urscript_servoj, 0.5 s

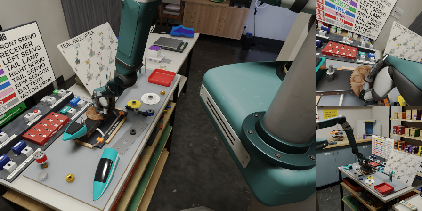R joints -49 70 95 -24 25, 424 469 91, -14 24 -96, 87 49 0, 19, tips 17 23 107, 17 69 108, 7 43 74. Torso joints 873. Base. Camera -188 359 604, 76 -17 -63, -18 -98 5
servoj([-0.8627, 1.2164, 1.6548, -0.4226, 0.4434])
rq_move(205)
set_thumb([0.017, 0.023, 0.107])
set_index([0.017, 0.069, 0.108])
set_middle([0.007, 0.043, 0.074])
set_torso([0.873])
set_base([0.000, 0.000, 0.0000])

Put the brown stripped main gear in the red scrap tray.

servoj([-0.8635, 1.2156, 1.6553, -0.4236, 0.4442])
rq_move(230)
set_thumb([0.017, 0.028, 0.106])
set_index([0.018, 0.062, 0.108])
set_base([0.000, 0.000, -0.0002])
